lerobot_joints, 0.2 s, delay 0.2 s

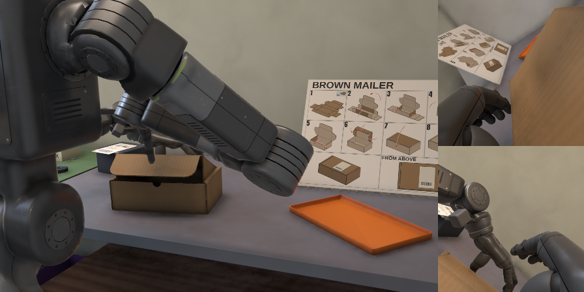R joints 41 34 -74 136 -13 -76 65, 390 -9 173, 50 21 -84, 77 33 54, 96, tips 15 -12 123, 21 103 125, 4 107 125, -13 107 122, -28 104 102. L joints 42 19 -43 71 84 -55 -53, 532 12 49, 6 -35 -94, -31 88 -35, 80, tips 15 1 124, 21 -94 125, 4 -94 125, -13 -95 122, -27 -94 107. Torso joints 335. Base. Camera -586 -718 427, 85 47 -22, 48 -88 -4
{"right_j1.pos": 41.0, "right_j2.pos": 34.0, "right_j3.pos": -74.1, "right_j4.pos": 136.1, "right_j5.pos": -12.9, "right_j6.pos": -75.5, "right_j7.pos": 65.4, "right_grip.pos": 100, "right_thumb_x.pos": 15.1, "right_thumb_y.pos": -12.1, "right_thumb_z.pos": 123.0, "right_index_x.pos": 20.9, "right_index_y.pos": 102.8, "right_index_z.pos": 125.2, "right_middle_x.pos": 4.4, "right_middle_y.pos": 106.5, "right_middle_z.pos": 125.4, "right_ring_x.pos": -12.7, "right_ring_y.pos": 106.6, "right_ring_z.pos": 121.8, "right_little_x.pos": -27.8, "right_little_y.pos": 104.2, "right_little_z.pos": 102.0, "left_j1.pos": 42.3, "left_j2.pos": 19.4, "left_j3.pos": -43.3, "left_j4.pos": 71.3, "left_j5.pos": 84.3, "left_j6.pos": -54.7, "left_j7.pos": -52.9, "left_grip.pos": 83, "left_thumb_x.pos": 15.5, "left_thumb_y.pos": 0.8, "left_thumb_z.pos": 124.1, "left_index_x.pos": 21.4, "left_index_y.pos": -94.2, "left_index_z.pos": 125.4, "left_middle_x.pos": 3.7, "left_middle_y.pos": -93.8, "left_middle_z.pos": 125.3, "left_ring_x.pos": -12.6, "left_ring_y.pos": -95.1, "left_ring_z.pos": 121.7, "left_little_x.pos": -27.3, "left_little_y.pos": -94.0, "left_little_z.pos": 107.4, "t1.pos": 334.9, "forward.pos": 0.0, "left.pos": 0.0, "turn_left.pos": 0.0}

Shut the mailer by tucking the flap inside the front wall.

{"right_j1.pos": 38.2, "right_j2.pos": 35.0, "right_j3.pos": -75.6, "right_j4.pos": 134.7, "right_j5.pos": -16.8, "right_j6.pos": -72.9, "right_j7.pos": 66.8, "right_grip.pos": 100, "right_thumb_x.pos": 15.1, "right_thumb_y.pos": -11.9, "right_thumb_z.pos": 123.7, "right_index_x.pos": 21.2, "right_index_y.pos": 105.8, "right_index_z.pos": 124.0, "right_middle_x.pos": 4.3, "right_middle_y.pos": 106.7, "right_middle_z.pos": 125.4, "right_ring_x.pos": -12.7, "right_ring_y.pos": 107.2, "right_ring_z.pos": 121.9, "right_little_x.pos": -28.6, "right_little_y.pos": 103.9, "right_little_z.pos": 102.5, "left_j1.pos": 42.3, "left_j2.pos": 19.3, "left_j3.pos": -43.3, "left_j4.pos": 71.2, "left_j5.pos": 84.3, "left_j6.pos": -54.7, "left_j7.pos": -53.0, "left_grip.pos": 84, "left_thumb_x.pos": 15.4, "left_thumb_y.pos": 0.1, "left_thumb_z.pos": 124.0, "left_index_x.pos": 21.5, "left_index_y.pos": -94.1, "left_index_z.pos": 125.4, "left_middle_x.pos": 3.7, "left_middle_y.pos": -93.9, "left_middle_z.pos": 125.3, "left_ring_x.pos": -12.5, "left_ring_y.pos": -95.3, "left_ring_z.pos": 121.7, "left_little_x.pos": -27.7, "left_little_y.pos": -94.6, "left_little_z.pos": 106.8, "t1.pos": 335.1, "forward.pos": 0.2, "left.pos": 0.1, "turn_left.pos": 0.0}
